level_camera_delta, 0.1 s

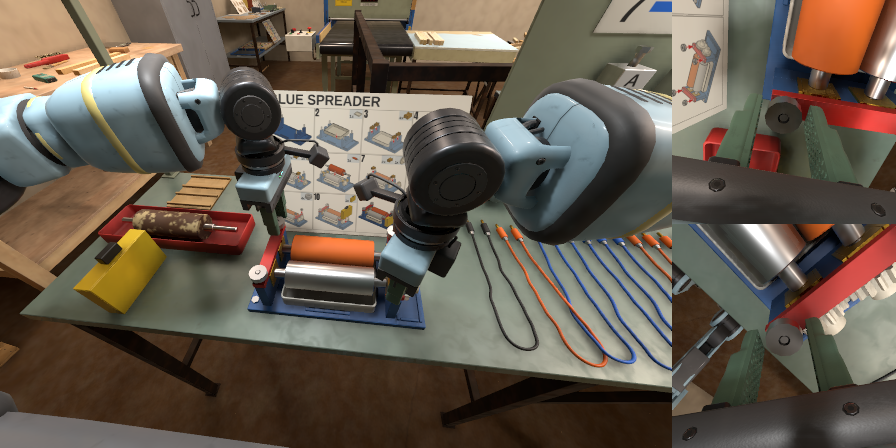R 96 322 187, 0 100 1, 55 0 83, 35. L -110 321 322, -1 100 1, -15 0 -99, 35. Base. Head 6 46. Camera 429, 0 72 70, 100 0 0

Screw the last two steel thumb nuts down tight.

R499500501500444499500 L500500500500444500500
